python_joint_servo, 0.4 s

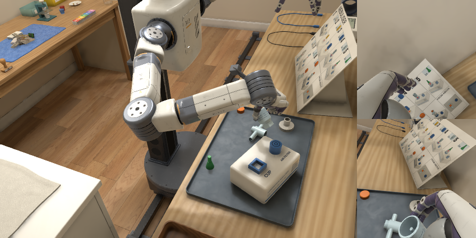R joints 63 67 -51 98 113 -81 -29, 484 -288 148, -23 12 -97, 47 88 0, 36, tips 15 19 124, 24 70 125, 7 70 125, -10 42 56, -22 42 51. L joints 121 19 -82 95 85 -97 76, 513 -3 371, 0 0 -100, -100 0 0, 96, tips 15 12 123, 21 -106 124, 4 -106 125, -13 -107 122, -28 -104 102. Torso joints 607. Camera 617 -1060 796, -38 66 -65, 90 41 -10
right.servo_j([1.101, 1.169, -0.890, 1.714, 1.978, -1.414, -0.503])
right.gripper.move(0.036)
right.move_thumb(0.015, 0.019, 0.124)
right.move_index(0.024, 0.070, 0.125)
right.move_middle(0.007, 0.070, 0.125)
right.move_ring(-0.010, 0.042, 0.056)
right.move_little(-0.022, 0.042, 0.051)
left.servo_j([2.108, 0.327, -1.426, 1.657, 1.477, -1.688, 1.319])
left.gripper.move(0.096)
left.move_thumb(0.015, 0.012, 0.123)
left.move_index(0.021, -0.106, 0.124)
left.move_middle(0.004, -0.106, 0.125)
left.move_ring(-0.013, -0.107, 0.122)
left.move_little(-0.028, -0.104, 0.102)
torso.move(0.607)

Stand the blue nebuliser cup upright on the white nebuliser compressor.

right.servo_j([1.032, 1.333, -0.889, 1.645, 2.112, -1.248, -0.219])
right.gripper.move(0.022)
right.move_thumb(0.016, 0.033, 0.122)
right.move_index(0.023, 0.062, 0.124)
right.move_middle(0.006, 0.063, 0.122)
right.move_ring(-0.011, 0.042, 0.056)
right.move_little(-0.022, 0.042, 0.050)
left.servo_j([2.106, 0.327, -1.427, 1.660, 1.476, -1.687, 1.322])
torso.move(0.608)
